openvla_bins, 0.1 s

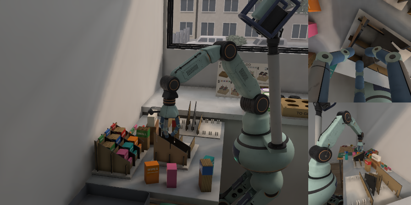R 69 153 1544, -2 97 26, 33 -24 91, 24, tips 0 -20 146, 17 10 147, -17 10 146. Base. Camera 750, 1 -96 -29

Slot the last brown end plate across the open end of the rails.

135 121 148 128 141 131 45 128 128 128 128 128 128 128 128 128 128 128 128
